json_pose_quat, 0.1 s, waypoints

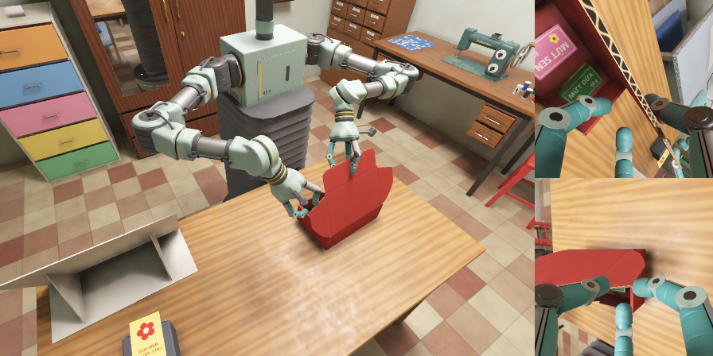R 566 -210 253, 27 50 -82, -48 -67 -57, 25, tips 0 -24 145, 16 9 145, -16 9 145. L 510 -5 244, 58 -34 -74, 80 6 60, 35, tips 0 30 149, 20 -11 147, -20 -11 147. Base. Camera 926 -585 876, -58 39 -71, 55 83 1
{"right": {"position": [0.566, -0.210, 0.253], "rotation": [0.293, -0.913, 0.279, -0.056], "gripper": 0.025, "thumb": [0.000, -0.024, 0.145], "index": [0.016, 0.009, 0.145], "middle": [-0.016, 0.009, 0.145]}, "left": {"position": [0.510, -0.005, 0.244], "rotation": [0.343, 0.680, 0.640, 0.101], "gripper": 0.035, "thumb": [0.000, 0.030, 0.149], "index": [0.020, -0.011, 0.147], "middle": [-0.020, -0.011, 0.147]}, "base": [0.000, 0.000, 0.000]}

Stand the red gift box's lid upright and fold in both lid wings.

{"right": {"position": [0.572, -0.207, 0.254], "rotation": [0.293, -0.912, 0.280, -0.057], "gripper": 0.006, "thumb": [0.000, -0.012, 0.141], "index": [0.004, 0.002, 0.139], "middle": [-0.004, 0.002, 0.139]}, "left": {"position": [0.516, -0.006, 0.246], "rotation": [0.345, 0.680, 0.639, 0.103], "gripper": 0.032, "thumb": [0.000, 0.025, 0.147], "index": [0.020, -0.012, 0.147], "middle": [-0.020, -0.011, 0.146]}}
